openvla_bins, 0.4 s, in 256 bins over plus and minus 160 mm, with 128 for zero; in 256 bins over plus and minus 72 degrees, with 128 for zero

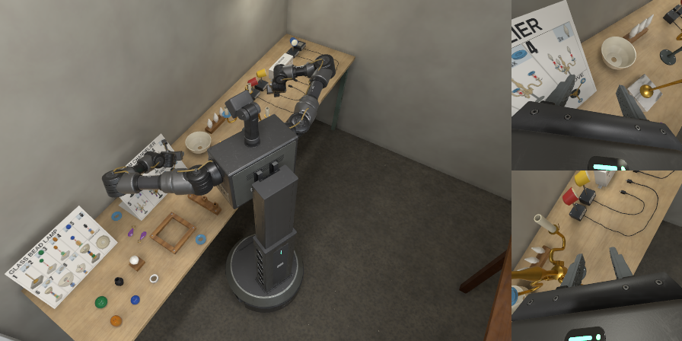R 114 -479 2120, -6 -5 100, 99 -11 5, 46. L -456 -92 1965, -3 -17 98, 100 -8 2, 76. Base. Camera 1752, -4 -59 -80

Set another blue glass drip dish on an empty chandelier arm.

128 128 128 128 128 128 107 82 183 104 126 119 114 177 128 128 128
